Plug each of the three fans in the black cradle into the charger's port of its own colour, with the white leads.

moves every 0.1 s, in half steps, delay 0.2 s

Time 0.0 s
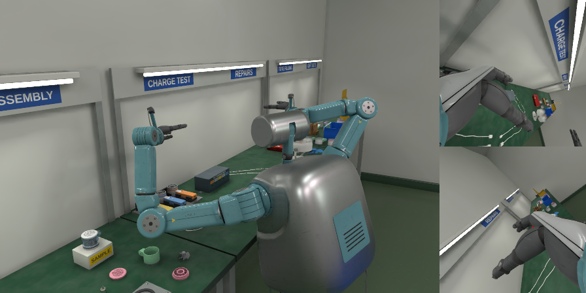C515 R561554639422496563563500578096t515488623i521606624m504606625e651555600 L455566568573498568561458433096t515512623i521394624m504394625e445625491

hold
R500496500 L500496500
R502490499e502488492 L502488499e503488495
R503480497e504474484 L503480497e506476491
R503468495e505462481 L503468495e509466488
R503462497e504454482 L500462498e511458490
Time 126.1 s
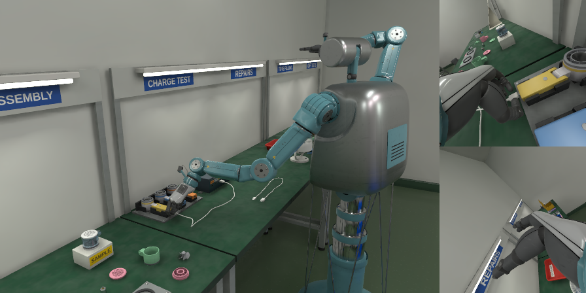C515 R617490718423496564564500577096t515488623i521606624m504606625e706481662 L448655565474595515544497590011t517471606i518435608m506456574e541605555

L502502499501502506500
L507504496503504513500
L512506495505504515500
L509506496505504514500
L507504497502502509500
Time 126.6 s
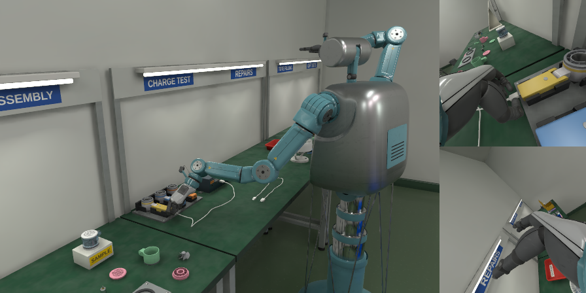C515 R617490718423496564564500577096t515488623i521606624m504606625e706481662 L449655564469594517546499589011t518471606i518435608m506456574e545608552

L502502499
hold
hold
hold
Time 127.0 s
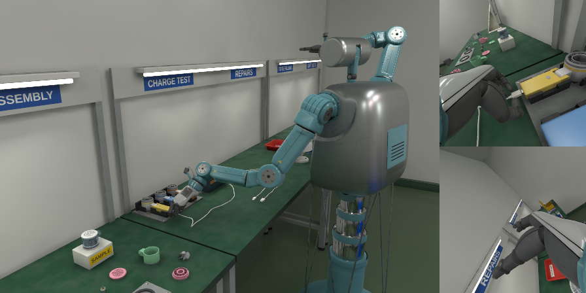C515 R617490718423496564564500577096t515488623i521606624m504606625e706481662 L450656564464591519547500588011t518471606i518435608m506456574e547609550

Lt500495500i500505500
hold
Li501505500
Lt500498500i501505500
Li501505500
Li500501500
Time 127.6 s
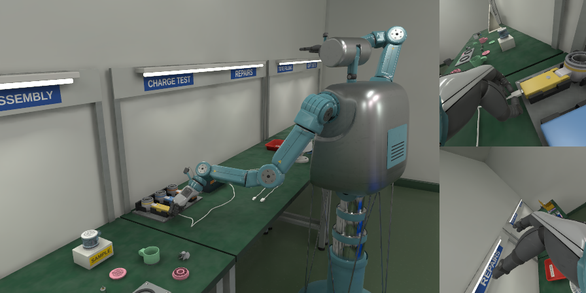C515 R617490718423496564564500577096t515488623i521606624m504606625e706481662 L450656564464592519547500588004t518467607i518440608m506456574e547609550

Lt501493496i501508495m500500499
Lt502483489i503516488m500500497
Lt503477484i505522483
Lm500500497
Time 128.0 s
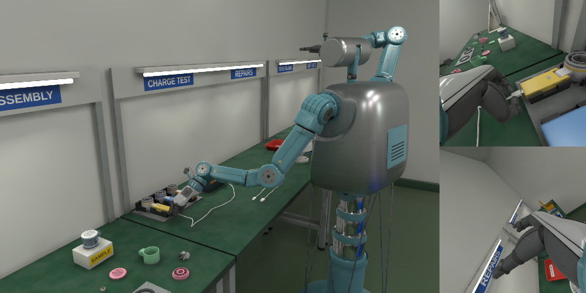C515 R617490718423496564564500577096t515488623i521606624m504606625e706481662 L450656564464592519547500588001t518466606i518442608m506456573e547609550

Lt503476484i505524483m500500497
L498500501m500500497
L496498501499498496500t503476483i505524482m500500497
L495496503498494489500
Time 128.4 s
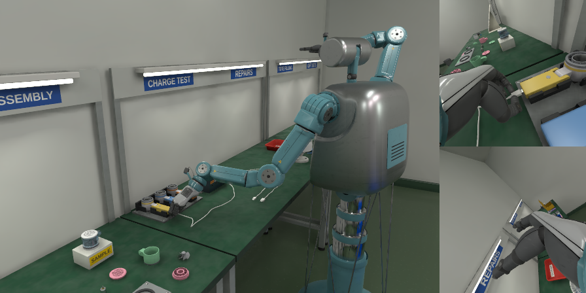C515 R617490718423496564564500577096t515488623i521606624m504606625e706481662 L450656564464592519547500588001t518465607i519443608m507456569e547609550

L493494503497490485500t503475482m500500497
L491496504499490487500
L488496505502490492500m500500497
L488496505503490497500
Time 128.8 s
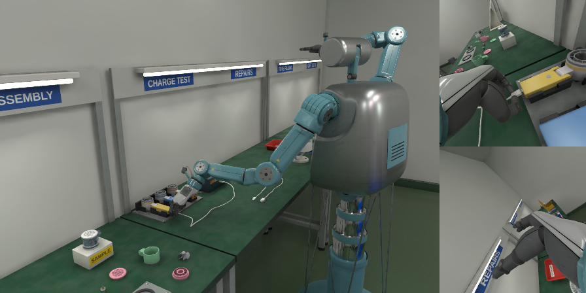C515 R617490718423496564564500577096t515488623i521606624m504606625e706481662 L450655564471594516543498590001t518465607i519443608m507456566e543606554

L488496505502492499500
L490498506502494499500t505478485m500499499
L492496506502496499500
hold
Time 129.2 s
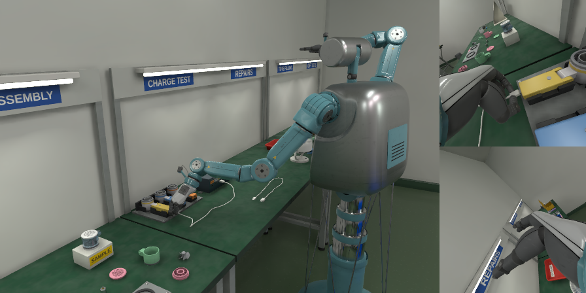C515 R617490718423496564564500577096t515488623i521606624m504606625e706481662 L449655564473595516537495593000t515464605i519444608m507456564e541605557

L492498506502500500500
hold
hold
L492496508498498491500
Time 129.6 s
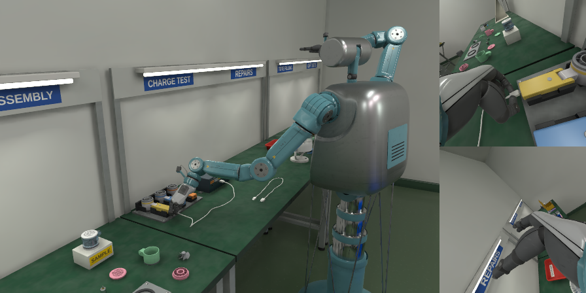C515 R617490718423496564564500577096t515488623i521606624m504606625e706481662 L449655565473595516535494593000t515463605i519444608m507455563e541604557

L489496510495496485500
L488496509495496485500
L487496511497496487500
L489494510497498493500
